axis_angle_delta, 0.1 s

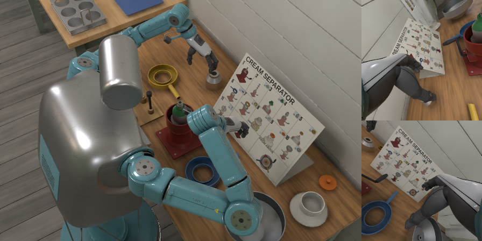R 421 -239 263, 0 0 -100, 100 0 0, 96, tips 15 -12 123, 21 106 124, 4 106 125. L 566 143 193, 0 -1 -100, -53 85 0, 77, tips 15 -1 125, 22 -93 125, 4 -93 126. Base. Camera -68 -804 1333, 30 53 -80, 86 -51 -1

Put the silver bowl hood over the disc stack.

right position: 0.0 0.0 0.0; thumb: 0.0 0.0 0.0; index: 0.0 0.0 0.0
left position: 3.9 1.4 -4.1; rotation: -0.03 -0.05 -1.00 7.5; gripper: 8.0; thumb: 0.0 0.1 0.0; index: 0.0 -0.1 0.0; middle: 0.0 -0.1 0.0
base: 0.0 0.0 0.0
